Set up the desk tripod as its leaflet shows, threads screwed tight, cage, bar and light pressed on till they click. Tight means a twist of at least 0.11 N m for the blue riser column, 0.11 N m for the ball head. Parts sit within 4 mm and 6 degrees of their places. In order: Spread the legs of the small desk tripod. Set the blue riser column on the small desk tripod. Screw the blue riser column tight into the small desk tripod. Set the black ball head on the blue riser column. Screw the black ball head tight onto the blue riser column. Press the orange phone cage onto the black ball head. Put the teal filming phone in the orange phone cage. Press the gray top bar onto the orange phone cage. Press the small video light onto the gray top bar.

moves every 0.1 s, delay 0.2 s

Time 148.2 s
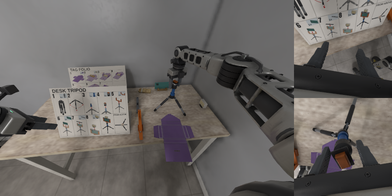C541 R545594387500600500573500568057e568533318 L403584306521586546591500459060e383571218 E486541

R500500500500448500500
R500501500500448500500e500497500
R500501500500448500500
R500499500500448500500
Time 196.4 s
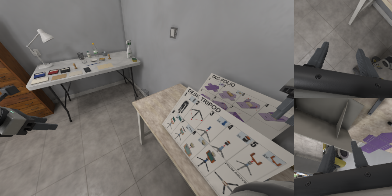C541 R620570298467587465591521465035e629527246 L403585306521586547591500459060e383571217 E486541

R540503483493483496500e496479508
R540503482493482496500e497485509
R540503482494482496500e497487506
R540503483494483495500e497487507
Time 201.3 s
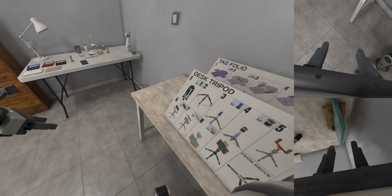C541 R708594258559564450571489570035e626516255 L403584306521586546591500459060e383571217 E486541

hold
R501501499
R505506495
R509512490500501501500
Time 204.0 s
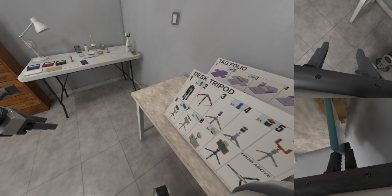C541 R715594251558564450572490569009e627520256 L403584306521586546591500459060e383571217 E486541

R500495500e500495499 L500496500e500495500
R500488500e500488499 L500489500e500488500
R500481499e500481499 L500481500e500482500
R500476500e500477499 L500476500e499478501
R500474500e500475499 L500475500e499477501
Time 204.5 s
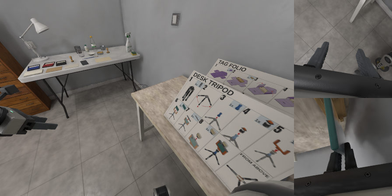C541 R715594251558564450572489569009e627520255 L403584306521586546591500459060e383571217 E486541

R500476500e500476499 L499477500e500478501
R500477500e500477499 L500477500e500478500
R500478500e500478500 L500478500e500478500
R500478500e500477500 L500479500e499478500
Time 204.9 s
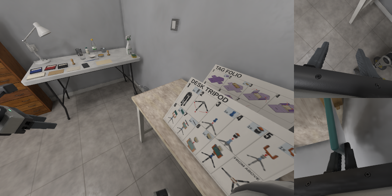C541 R715593251558564450572489569009e627518255 L403583306521586546591500459060e383570218 E486541

R499479501e500479500 L499480500e500479500
R499482500e500481501 L500483500e501481498
R500489500e500487503 L500490500e502486497
hold
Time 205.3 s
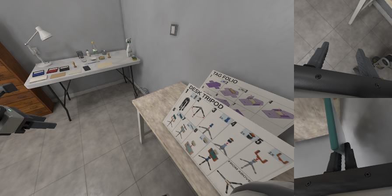C541 R715593251558564450572489569009e627519255 L403583306521586546591500459060e383571218 E486541

hold
hold
hold
hold
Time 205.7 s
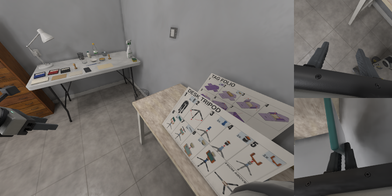C541 R715595251558564450572489569009e627520256 L403585306521586546591500459060e384572217 E486541

B498500500
B489500498
B476500497
B463500495
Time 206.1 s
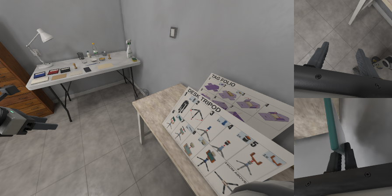C542 R715594250558564449572490569009e627520256 L403585306521586546591500459060e383571218 E486541

B452500493
L500499499 B444501492
B440501492
B439500492
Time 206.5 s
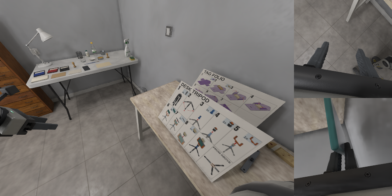C541 R715595251558564450572490569009e626520259 L403585306521586546591500459060e383572220 E486541

B442500492
B449500493
B459500494
B470500496
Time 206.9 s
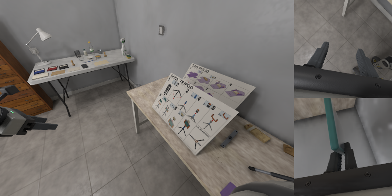C541 R715595251558564450572489569009e627520256 L403584306521586547591500459060e383572218 E486541

B483500498
hold
hold
hold
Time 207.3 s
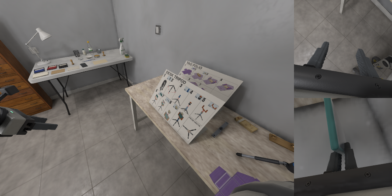C541 R715595251558564450572489569009e627520256 L403584306521586547591500459060e383572218 E486541

hold
hold
hold
hold
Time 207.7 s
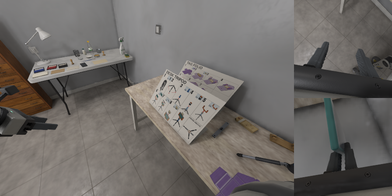C541 R715594251558564450572489569009e627520256 L403585306521586546591500459060e383572217 E486541

E493500
E470499
E440497
E415496
E410496
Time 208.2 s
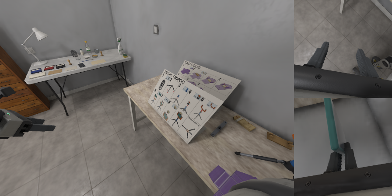C541 R713595265561564454567489573009e625520264 L398585299518586548594500465060e384572210 E482541

E428497
hold
hold
hold
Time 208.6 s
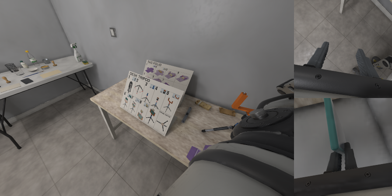C540 R688595335573564477538489592009e605520304 L380585259500586551600500500060e398572171 E462540

hold
hold
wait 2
R493491509
R485482518499500500500
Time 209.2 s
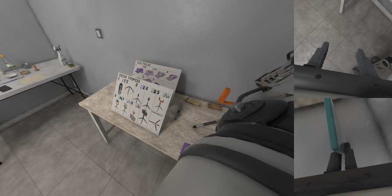C540 R683595342574564480534489593009e602520308 L379585255498586551600500503060e400572167 E460540

R476473523499499500500
R470468524499499500500
R467465523499499500500
R466465520499499501500
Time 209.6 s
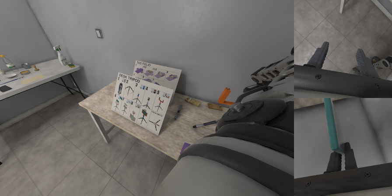C540 R674584351574564480533491594009e602515307 L379585255498586551600500503060e400572167 E460540

R464464515499499501500
R463463511498499500500
R461463506
R460464501499499501500
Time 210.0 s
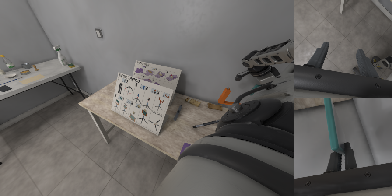C540 R658569358574564480532493595009e600507304 L379585255498586551600500503060e400572167 E460540

R459465496498499501500
R459466492
R459469486498500501500
R459471481498499501500
